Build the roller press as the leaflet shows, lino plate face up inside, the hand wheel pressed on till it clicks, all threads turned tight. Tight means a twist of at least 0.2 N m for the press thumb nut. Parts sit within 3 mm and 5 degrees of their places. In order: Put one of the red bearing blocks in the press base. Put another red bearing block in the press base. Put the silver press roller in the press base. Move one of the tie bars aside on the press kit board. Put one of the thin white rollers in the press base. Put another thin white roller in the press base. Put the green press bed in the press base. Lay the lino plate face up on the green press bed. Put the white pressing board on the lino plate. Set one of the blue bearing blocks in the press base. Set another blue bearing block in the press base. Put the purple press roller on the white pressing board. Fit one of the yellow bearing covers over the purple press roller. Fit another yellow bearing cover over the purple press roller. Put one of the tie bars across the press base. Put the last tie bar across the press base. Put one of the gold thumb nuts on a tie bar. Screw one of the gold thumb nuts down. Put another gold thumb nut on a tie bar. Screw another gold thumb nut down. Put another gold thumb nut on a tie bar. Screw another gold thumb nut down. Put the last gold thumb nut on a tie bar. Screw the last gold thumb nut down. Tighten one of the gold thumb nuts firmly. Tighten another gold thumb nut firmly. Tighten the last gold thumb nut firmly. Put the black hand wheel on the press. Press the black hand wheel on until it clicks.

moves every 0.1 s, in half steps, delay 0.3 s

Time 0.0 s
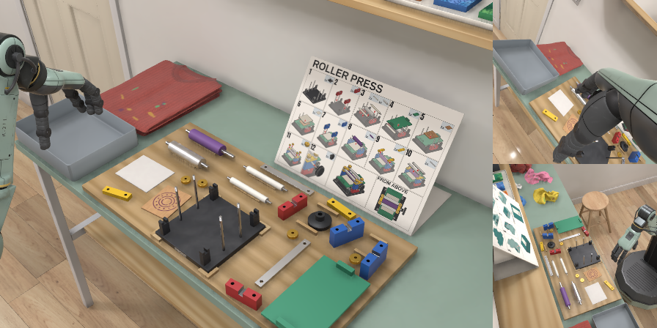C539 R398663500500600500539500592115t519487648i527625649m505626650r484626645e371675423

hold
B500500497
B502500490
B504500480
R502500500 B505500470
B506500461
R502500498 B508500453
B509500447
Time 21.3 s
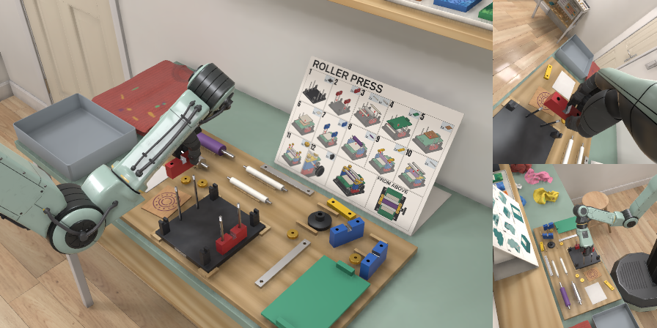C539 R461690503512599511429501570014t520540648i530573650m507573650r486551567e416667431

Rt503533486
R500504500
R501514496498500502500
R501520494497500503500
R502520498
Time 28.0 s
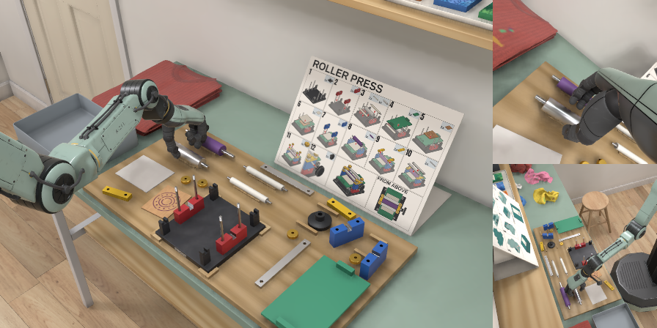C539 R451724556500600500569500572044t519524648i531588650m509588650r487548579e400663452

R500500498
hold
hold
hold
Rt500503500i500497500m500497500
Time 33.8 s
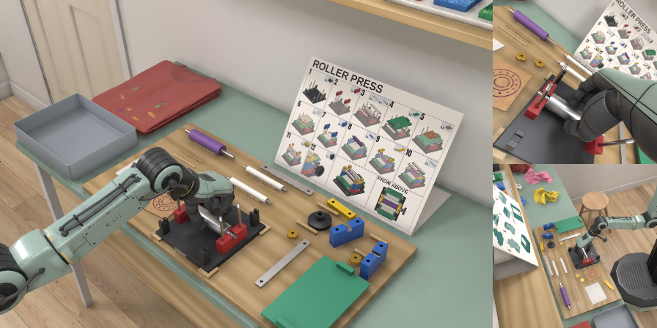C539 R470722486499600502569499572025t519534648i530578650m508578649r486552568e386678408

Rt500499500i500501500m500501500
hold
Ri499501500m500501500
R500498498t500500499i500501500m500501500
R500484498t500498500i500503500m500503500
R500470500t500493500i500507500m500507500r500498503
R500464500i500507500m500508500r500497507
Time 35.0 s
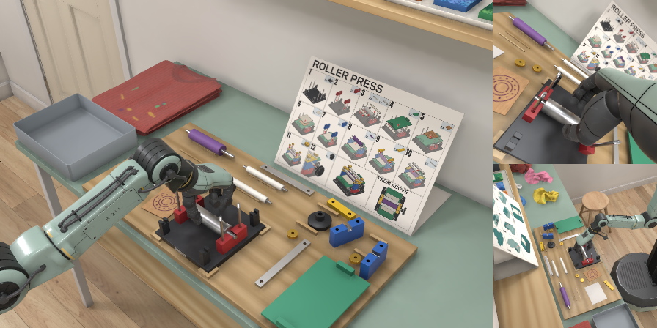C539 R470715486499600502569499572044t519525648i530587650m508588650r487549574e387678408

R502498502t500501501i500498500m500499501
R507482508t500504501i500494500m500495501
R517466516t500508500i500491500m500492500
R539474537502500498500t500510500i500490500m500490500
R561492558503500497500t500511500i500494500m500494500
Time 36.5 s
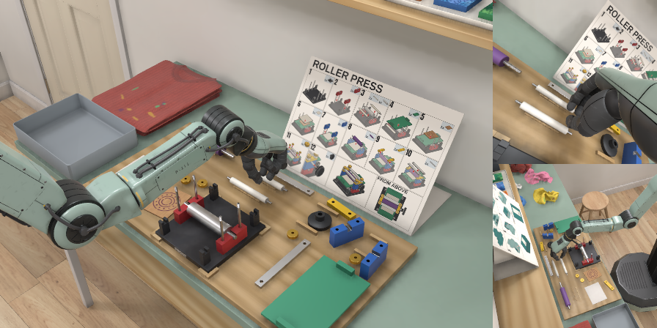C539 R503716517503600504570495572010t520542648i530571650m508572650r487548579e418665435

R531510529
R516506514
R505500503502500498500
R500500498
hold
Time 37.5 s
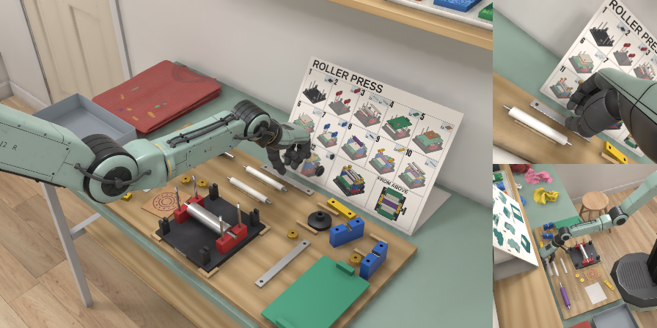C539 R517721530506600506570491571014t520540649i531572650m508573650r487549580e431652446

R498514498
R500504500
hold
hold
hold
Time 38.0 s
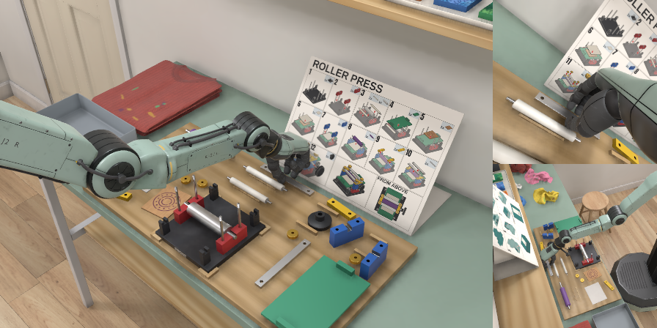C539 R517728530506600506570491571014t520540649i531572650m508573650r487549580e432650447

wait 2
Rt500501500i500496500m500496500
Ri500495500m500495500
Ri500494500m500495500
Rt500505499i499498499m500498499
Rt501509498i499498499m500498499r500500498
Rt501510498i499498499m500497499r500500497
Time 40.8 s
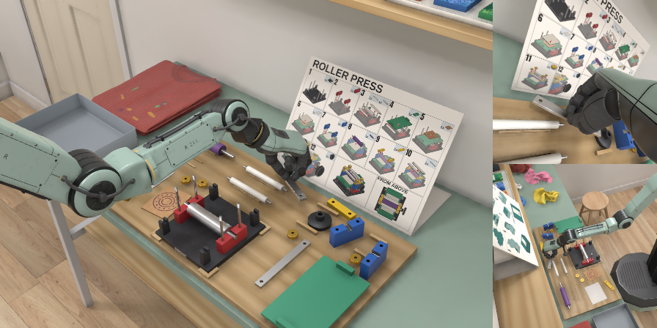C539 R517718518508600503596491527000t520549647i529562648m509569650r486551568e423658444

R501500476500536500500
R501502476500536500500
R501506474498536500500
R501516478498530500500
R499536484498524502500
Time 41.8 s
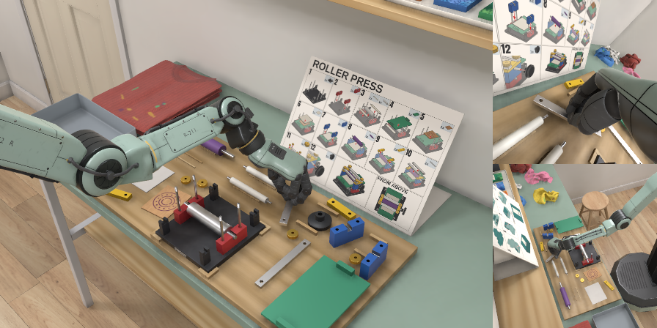C539 R518725506508600497594491468000t519550646i529561648m508569651r487551568e425652452

hold
R500504500
Rt502509497i500500499m500493496r500499502
Rt501498500i501507501m500499498r500497507
Rt500491502i502511502m500503499r500498508
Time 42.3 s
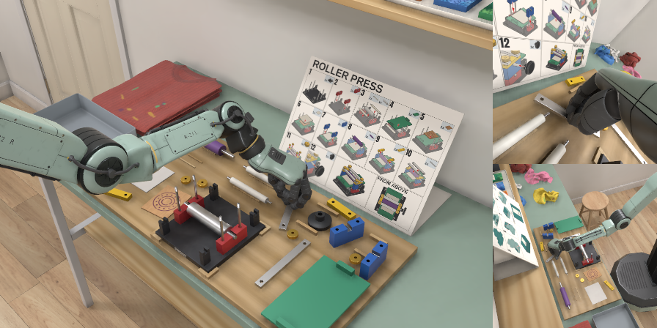C539 R518727505508600497594491467000t519549647i529561648m508569650r487551568e426652452

Rt500490502m500504500r500499507
R500502500t500489503i501508503r500500506
R500498500t500493502i500502501
R500486500t500498500
R500476500t500501499
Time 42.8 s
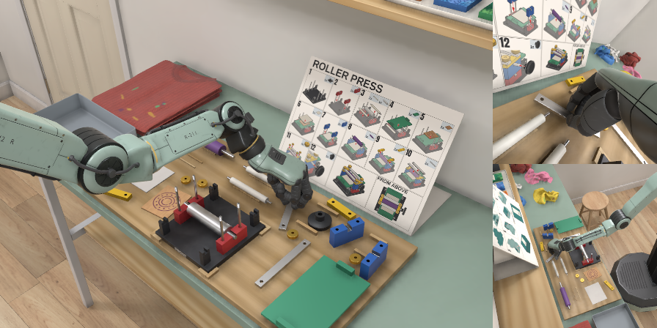C539 R518728505508600497594491467009t519543648i531571649m508571649r487549576e426652452

R502470500t500502499
R500474500
R500486500t500501500
R500496500
hold
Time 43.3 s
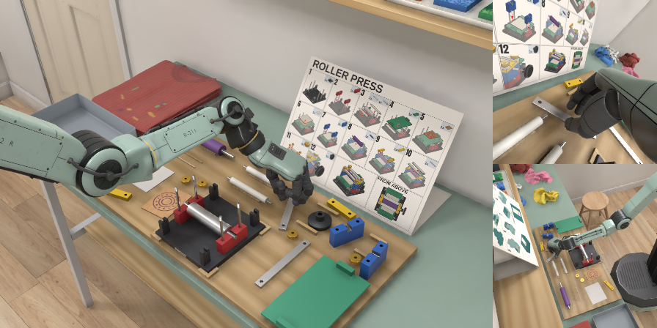C539 R518724506508600497594491468015t519538649i531573650m508573650r487549580e425653451

hold
R494500507500490500500t500498500i500502500m500502500
R490500516500478502500t500494500i500505500m500505500
R484500527499466504500t500493500i500506500m500506500
R480498535500456502500t500495500
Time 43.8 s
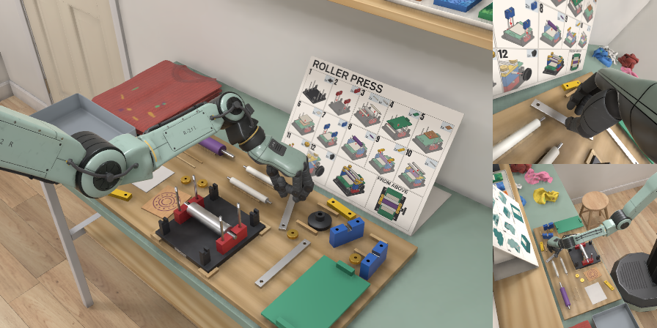C539 R518722506508600497594491468015t519539649i531573650m508573650r487549580e425653451

R478502536499450504500t500498500
R478500538499450504500
R478500538501450504500
R478500538501448504500
R478500538501448504500
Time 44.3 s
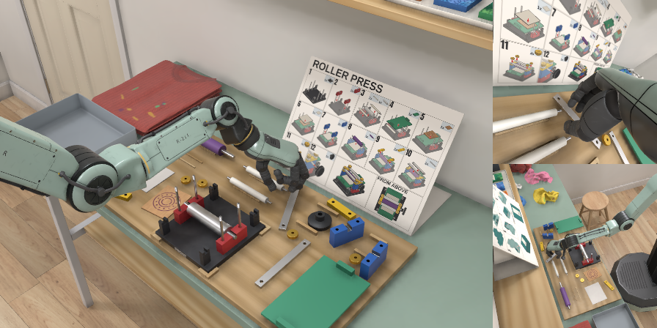C539 R513722514506600498600494506027t519533648i531579650m508579650r487549580e421658447

R478500538501448504500
R478500536501450504500
R480500535501454504500
R484500527501462504500
R490500520501474504500
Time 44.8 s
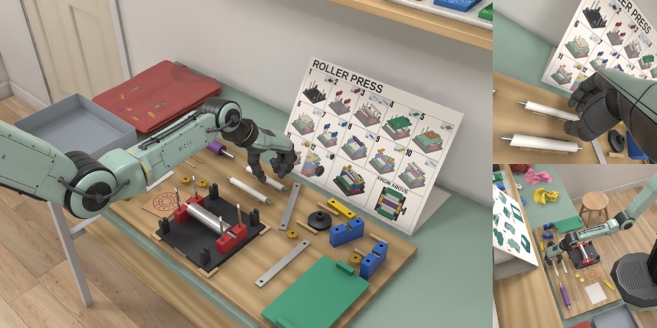C539 R506722525503600500585498552028t519533649i531579650m508579650r487549580e421659445

R496500511502486502500
hold
hold
hold
hold
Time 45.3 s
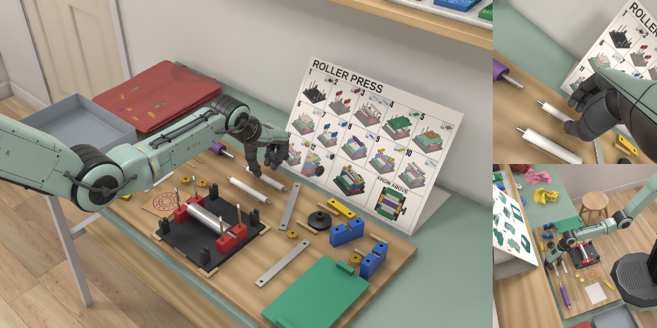C539 R503722531500600500569500572028t519533649i531579650m508579650r487549580e424656446

R500518500
R500534500
R500536500
R500526500
R498514500
hold
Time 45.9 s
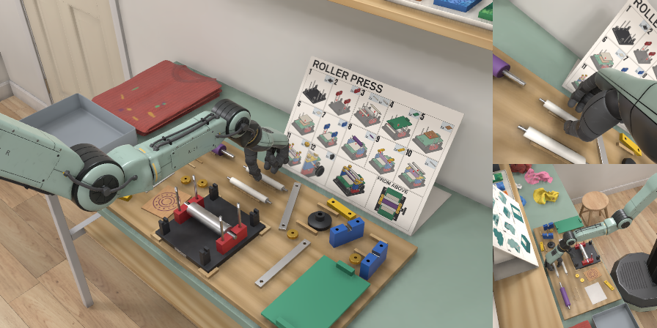C539 R503726531500600500569500572028t519533649i531579650m508579650r487549580e424656446

hold
hold
Rt500504500i500496500m500497500
Rt500505500i500495500m500495500
Ri500494500m500495500
Rt501505500i500494500m500495500
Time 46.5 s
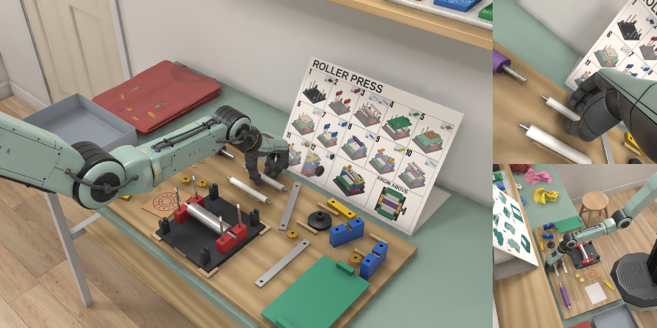C539 R503729531500600500569500572028t519532648i531579650m508579650r487549580e425655447

Rt501505500i500494500m500495500
Rt501506500i500499500m500495500
Rt500506500m500500499
R498506498t500502499i500497499m500499499
Rt501507498i499493499m500496499r500500499
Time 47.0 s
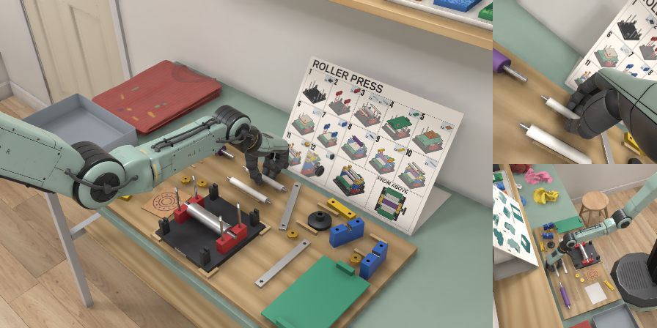C539 R503729531500600500569500572016t519537649i531572651m508572650r487549580e425655447

Ri499493498r500500497
Rr500500496
Ri499496498
R497496495t500507498i499496499r500500498
R495480493t500509498i499495499m499497499
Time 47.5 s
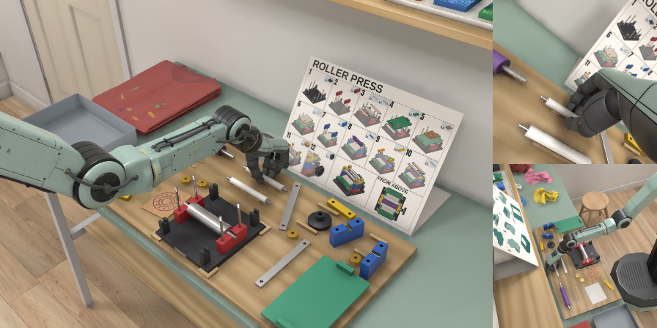C539 R503729531500600501569499572011t520539649i531570650m508570650r487549578e425655447

R489466483t501509498m499495498r500501498
R478460467t502510497i499493498m499494497r500501498
R471464453t502512497m500493497r500501498
R465464442
R459464434t502514496i499492497m500493497r500500498
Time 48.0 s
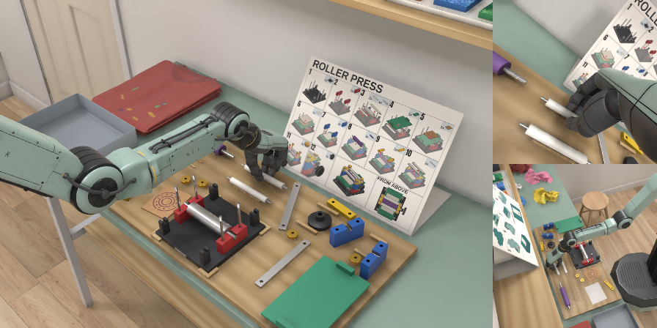C539 R502725529500600500569499572011t519540649i531569650m508571650r487549575e423658444

R454466427
R451466420t502516495i498491497m499493497r500500498
R453472423
R465492444t503518494m499492496r500501498
R479506465
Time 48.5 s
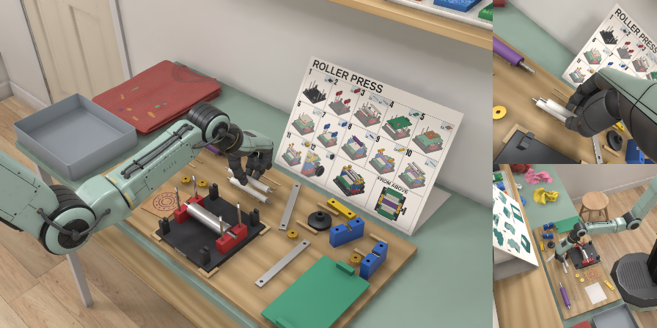C539 R492715513501600501569499572010t519540649i531568650m509570650r487550572e410669430

Rt503520493i498490496m500491496r500501498
R498502498
hold
hold
R500508500498506500500
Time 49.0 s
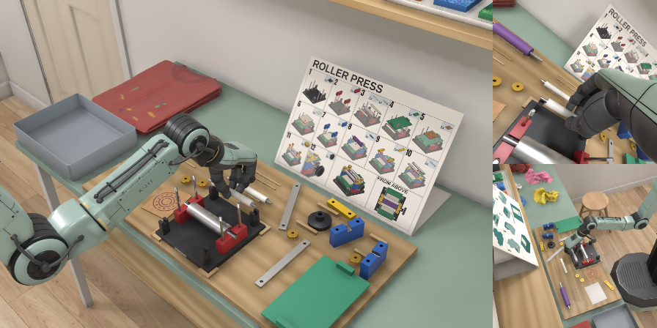C539 R484712500500600501569499572009t519540649i531569650m508569649r487551569e401674421

R502518500498510498500
R500522502
R500520500498502500500
R500516500
R500514500
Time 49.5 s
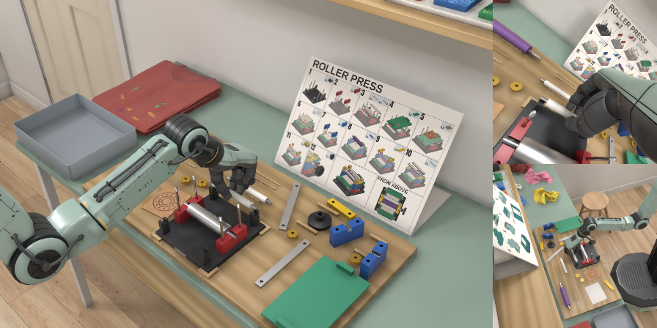C539 R484714500501600500572500569009t519541649i531568650m509569650r487551568e401674421

hold
hold
hold
R500502500t501510497i499495498m499495498
Rt500499500i500499500m500499500
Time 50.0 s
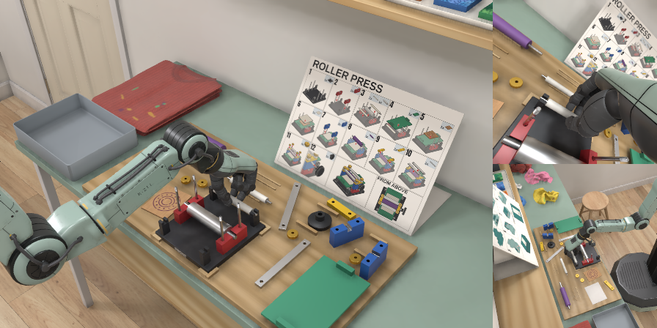C539 R484718500501600499573500569009t519541648i531568650m509570650r487551568e400674421

Ri500501500m500501500
Ri500501500
Rt500500499i500501500m500501500
R498498500t500499500i500501500m500501500
R500480500t500495500i500505500m500506500r500500501
R503464505t500492500i500511499m500510499r500498505
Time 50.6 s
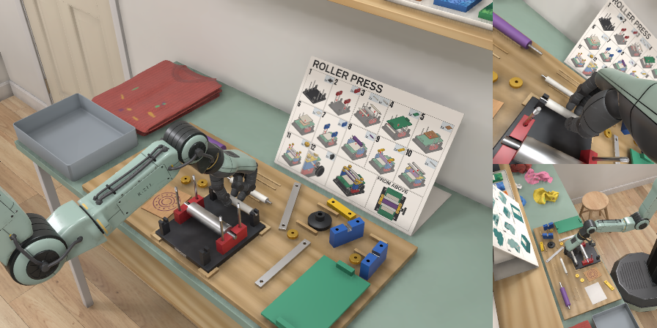C539 R484718500501600499573500569013t519538649i531570650m509571650r487551568e400674421

R514464532502498500500t500495500i499509500m500508500r500497508
R526480561502496500500i500505500m499503500r500498508
R533514576500494502500r500499506
R535540577t501501500i500499500
R524546558502496500500r500500502
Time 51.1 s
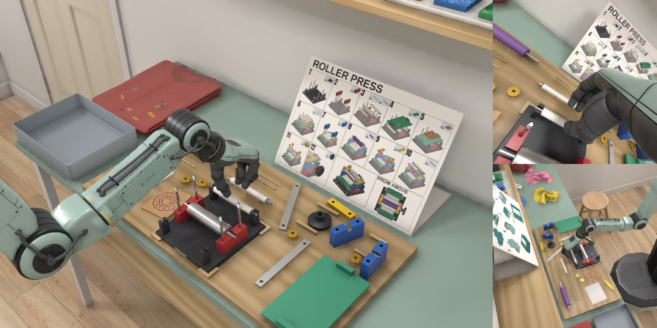C539 R486712505501600500572499569029t519532648i531580650m509580650r487549575e403673423

R513538533
R506522511
hold
hold
R500502500
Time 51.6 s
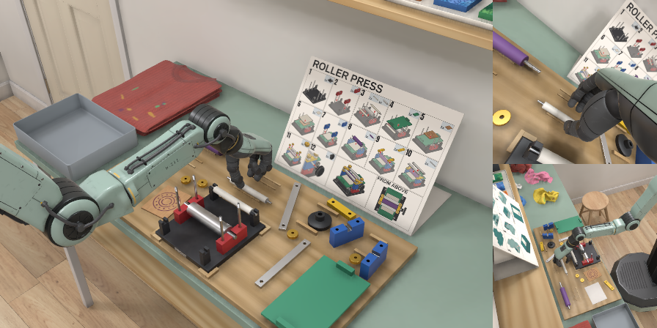C539 R492722520500600499569501572028t520533648i531579650m508580650r487548580e413666435

hold
R500510500
R500526500
R500536500
R500532500
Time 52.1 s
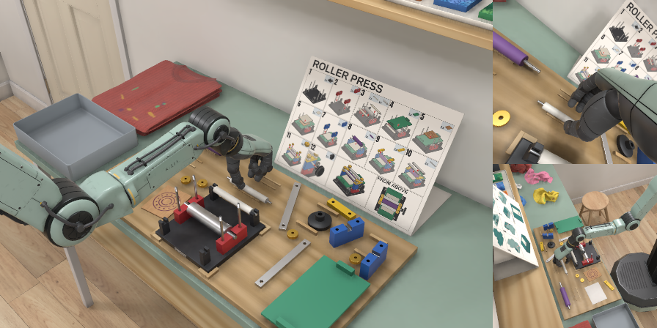C539 R493723520500600500570500572028t520533648i531579650m508580650r487548580e413667435

R500520500
hold
hold
R500504500
hold
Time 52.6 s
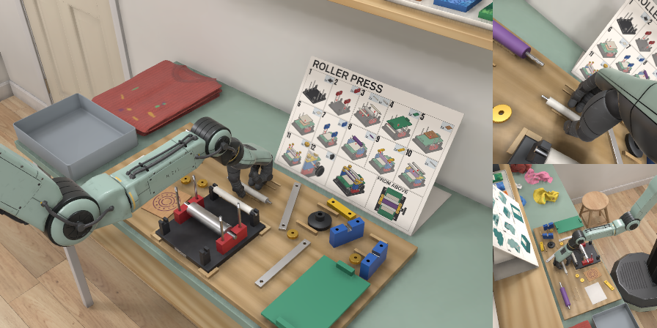C539 R493729520500600500570500572028t520532648i531579650m508580650r487548580e413666435

Rt500503500i500497500m500497500
Rt500504500i500495500m500496500
Ri500495500m500496500
Rt500505500i500495500m500495500
Rt500505500i500495500m500496500
Rt500506500i500494500m500495500
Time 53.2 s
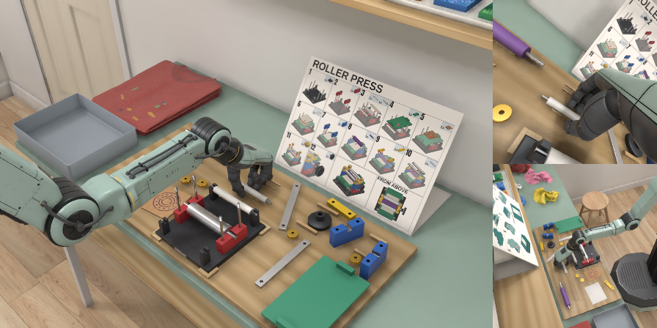C539 R492729520500600500570500572024t520533649i531576650m508577650r487548580e413666435

Rt500506500i500500499m500495500
Rt500506499i500501499m501500500
Rt500502499i500498499m500499499
Rt500507497i499494499m500496498r500500499
Rt500506498r500500497
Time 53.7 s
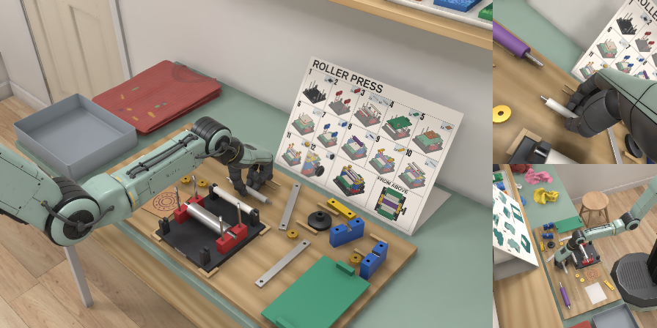C539 R493729520500600500570500572014t520538649i531571650m508571650r487548580e413666435

hold
R498496498t501506499r500501497
R498480498
R500454500
R500426500t501508498r500500498
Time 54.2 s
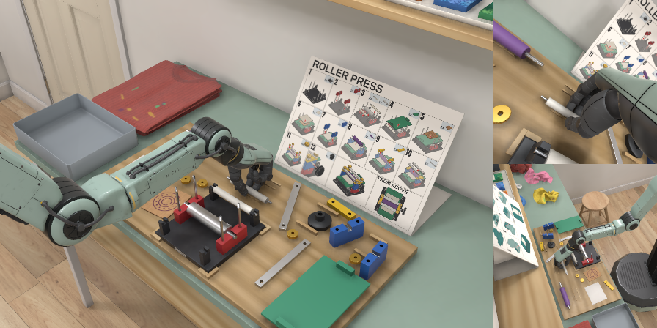C539 R493729520500600500570500572011t519540648i531570650m508571649r487548577e413666435

R498410498
R495402495t501510497i499495498m499496498r500500498
R484408478497500503500
R469424455495500505500t502512497i499494498m499495498r500501498
R452450435492500507500
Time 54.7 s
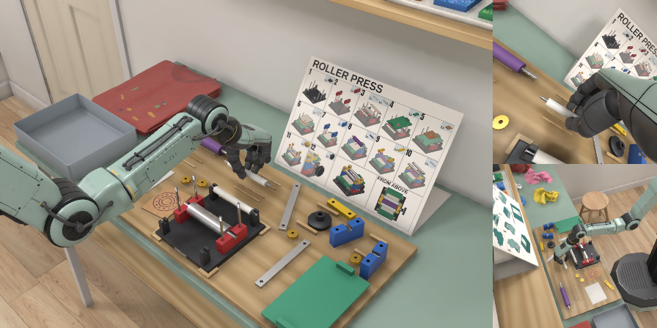C539 R492709519501600501570499572011t519540648i531570650m508570649r487549574e413666435

R443474422490500508500t502514496i499493498m500494498r500501498
R440490418490500510500
R440496418492500510500t502515495i499491497m500493497r500500498
R440496418492500509500t502516495i499490497m500492497r500500498
R438496415490498508500t502517494i498490497r500501498
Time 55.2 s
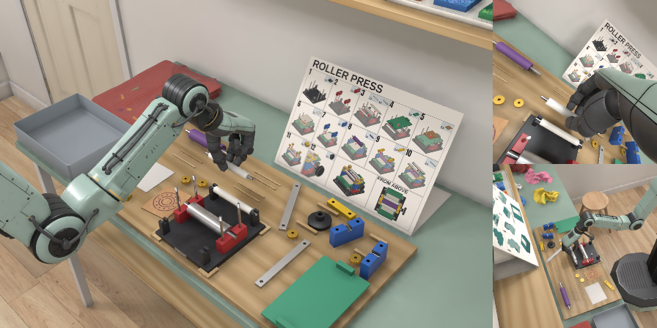C539 R479697502495600495570507571010t519541648i531570650m508570650r487551571e406672427

R438500415490498510500t502518494m499491496r500501498
R440510418490500510500
R451534432490500508500
R465564454492500507500
R481574474
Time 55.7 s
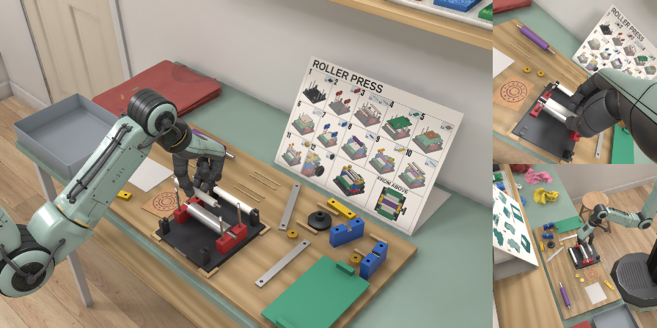C539 R464696481489599489569515571009t519541648i531569650m508570650r487551568e396676416

R492562490
R498540498
R500516500
hold
hold
